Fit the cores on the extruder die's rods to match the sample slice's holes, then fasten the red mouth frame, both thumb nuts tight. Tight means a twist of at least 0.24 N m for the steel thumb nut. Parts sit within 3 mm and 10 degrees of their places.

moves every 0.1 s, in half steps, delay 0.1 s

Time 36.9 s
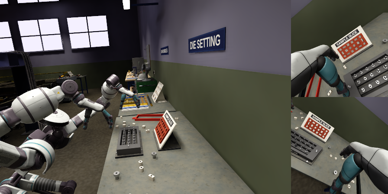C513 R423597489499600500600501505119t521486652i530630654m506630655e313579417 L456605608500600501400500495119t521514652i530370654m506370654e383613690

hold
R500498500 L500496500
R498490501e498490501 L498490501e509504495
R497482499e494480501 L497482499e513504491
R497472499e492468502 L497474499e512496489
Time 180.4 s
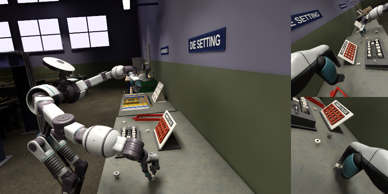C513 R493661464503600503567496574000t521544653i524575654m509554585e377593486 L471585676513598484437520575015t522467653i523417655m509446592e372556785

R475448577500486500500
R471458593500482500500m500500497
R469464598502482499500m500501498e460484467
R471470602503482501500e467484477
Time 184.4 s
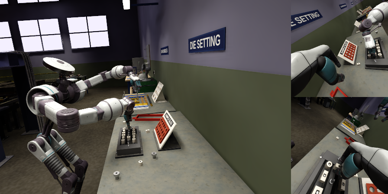C513 R452644602500600504496496600002t522543653i524574654m509556578e383586490 L471585676513598484437520575015t522467653i523417655m509446592e372555785

R500512500
R500512500
R500512500
R500510500
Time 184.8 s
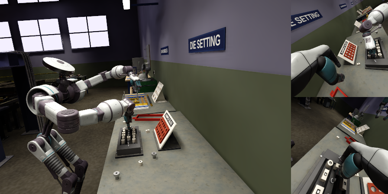C513 R452646602500600504496496600002t522543653i524574654m509556578e383587490 L471585676513598484437520575015t522467653i523417655m509446592e372555785

R500506500
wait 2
Ri502488496
Rt501506498i501494498
R500502500t500499500i500501500
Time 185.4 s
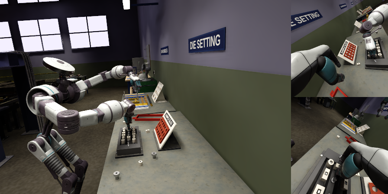C513 R452648602500600504496496600002t522543653i524574654m509556578e382588490 L471585675513598484437520575015t522467653i523417655m509446592e372555785

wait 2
Rt500499500i500501500
Ri500501500
Rt500497500i499503500
R500494500 L500502500t499502500i499498500
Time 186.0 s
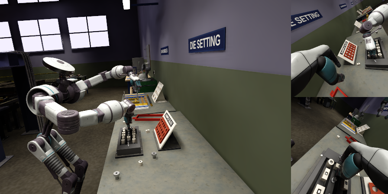C513 R452648602500600504496496600005t521541653i524577655m509556578e382588490 L471585675513598484437520575015t522467653i523417655m509446592e372555785

R500470500t501497500i500501500m500500502e502478499 L494512501502502499500t499504500i499495500
R499444494500502500500t500498500m500499506 L486522503502506499500
R501426468502508499500m500496507 L475536504503512501500t500503500
R504424436503514501500i500501500m500500506 L469548505503518501500
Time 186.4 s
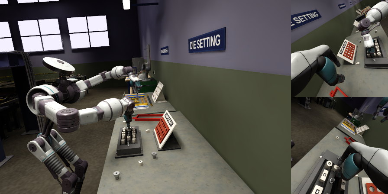C513 R452642602500600504497496600009t522538653i523579655m509556581e382584489 L470587676513598485439520577021t521471653i522413655m509446593e371556786

R508426414504518500500m500500503e446468450 L466552505503520501500
R506436406504518500500m500500503e441468450 L465556503504522503500
R506442401504520498500m500500503e438474452 L464558506504524503500
R508446400504520498500e438482456 L465560507505524502500
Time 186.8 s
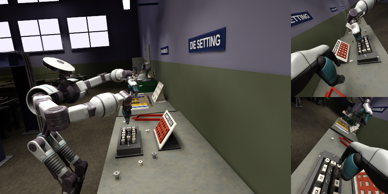C513 R453627585502600506508494599009t521537653i524580655m509554587e371578480 L462598677510598486450518585022t521472653i522412655m509446593e368561788

R509446398504520498500m500500503e437482459 L465558507505522502500
R509448398503518501500m499500503e439484462 L464558506504522503500
R506452397503518501500e441486466 L464558506504522503500
R509452398504520498500m500501502e443486470 L466558505504524503500
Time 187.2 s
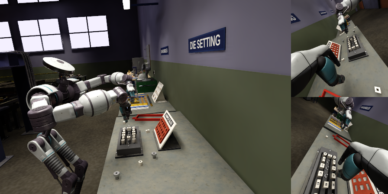C513 R454615564504600509523491597009t521537653i524580655m509554591e358574471 L455610678507599487465514593022t521472653i522412655m509446593e365564790

R509452395504520498500e447486474 L466558505505524502500
R508454396503518501500m500500501e452488478 L466560505505522502500
R507456394503518501500e453490480 L466560505504522503500
R508456393502520499500e457492483 L467560506504524503500
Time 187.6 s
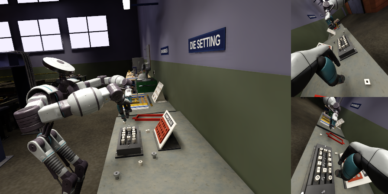C513 R456605542506599511536488592010t521537653i524580655m509555593e346572465 L447623680505599490481511598022t521472653i522412655m509446593e364567790

R509460395502520499500e460492485 L467560506506524503500
R509458395504520498500e464488488 L468558504505522502500
R508462393504520498500e469490489 L468560504504522503500
R507462392502520499500e473492492 L466560505504522503500e510506497
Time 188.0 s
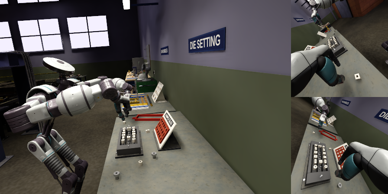C513 R458596520509599513549485586009t521537653i524580655m508554593e337570462 L440636681502600492498508600022t521472653i522412655m509446593e365569790

R507466392502520499500e478494493 L469562505505522502500e512502496
R507464392504518498500e484490495 L475556504505522502500
R509472391502518499500e485492497 L479552502504516503500
R508478393502520499500 L487540500503510501500
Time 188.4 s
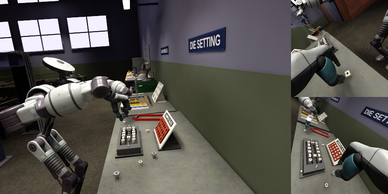C513 R459588496511598514560482578009t521537653i524580655m508554593e332568460 L433649682500600495515505599022t521472653i522412655m509446593e367571789

R507494408502516499500 L494526501
R505506429501512497500 L498512501
R502510462
R501504488498502501500
